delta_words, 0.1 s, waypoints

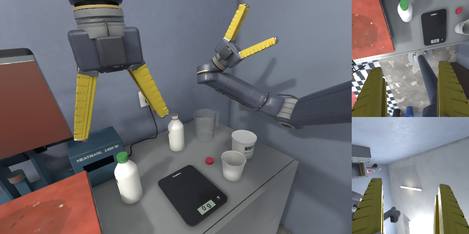R 259 -17 582, 61 -71 -36, -55 -70 45, 110. L -102 140 270, 0 100 0, 88 0 47, 110. Camera 532, -3 44 90, 100 7 0

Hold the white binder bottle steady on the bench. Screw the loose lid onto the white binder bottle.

R left 117 down 69 near 55 tipaway 10 cw 44 tipright 9 open 1 L right 0 tipaway 0 open 1
